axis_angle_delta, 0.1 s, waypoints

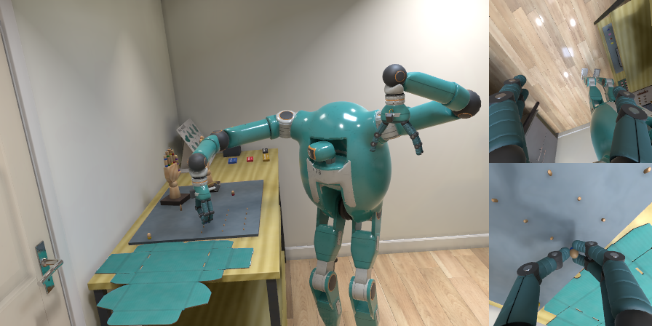R 561 -343 910, 0 -2 -100, 35 94 -2, 2, tips 0 -8 144, 12 11 146, -12 10 146. L 368 349 1178, 0 0 -100, 0 -100 0, 126, tips 0 75 145, 12 -74 147, -12 -74 147. Base. Camera 1791 761 1560, -79 -56 -26, -56 82 -11

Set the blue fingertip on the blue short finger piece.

right position: -3.8 -7.2 5.9; rotation: 0.10 -0.07 0.99 0.8; gripper: 0.0; thumb: 0.0 0.5 -0.2; index: 0.0 -0.6 -0.2; middle: 0.0 -0.3 -0.1
left position: 0.0 0.0 0.0; rotation: 0.81 -0.30 0.51 0.3
base: 0.0 0.0 0.0
